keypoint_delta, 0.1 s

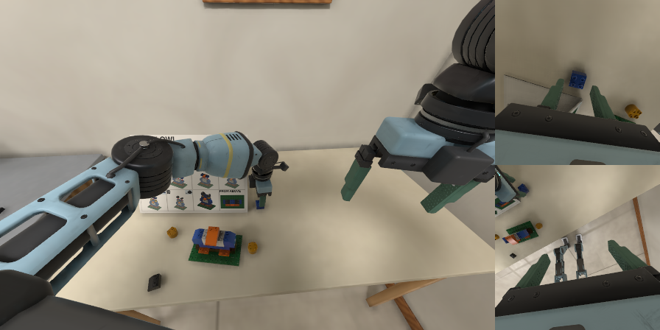R 222 208 164, 0 100 0, 98 0 -19, 110. L 50 512 404, 1 100 0, 13 0 -99, 50. Base. Camera 568, 0 65 76, 100 0 0

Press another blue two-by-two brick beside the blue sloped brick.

R500500500 L499510500499501500501501500
